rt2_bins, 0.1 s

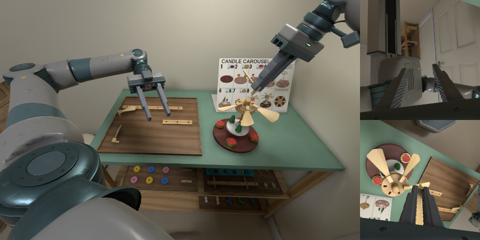R 611 134 320, -18 34 -92, -78 52 35, 11. L 356 350 246, -42 -83 -37, 91 -41 -9, 55. Base. Head 40 43. Camera 118 56 567, 56 47 -68, 64 -77 0

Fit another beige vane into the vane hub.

0 136 129 127 118 131 103 255 124 147 127 144 139 136 146 128 128 128 128 128
